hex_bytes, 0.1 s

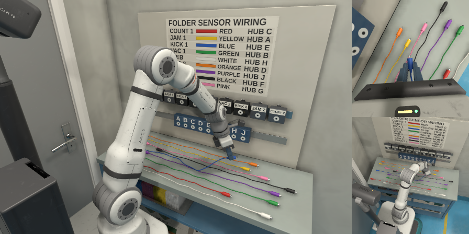R 222 578 808, 34 94 3, 7 0 -100, 13. Base. Camera 671, -1 43 90, 100 3 0

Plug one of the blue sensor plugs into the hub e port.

7C47857BE84C803728FF3800800800
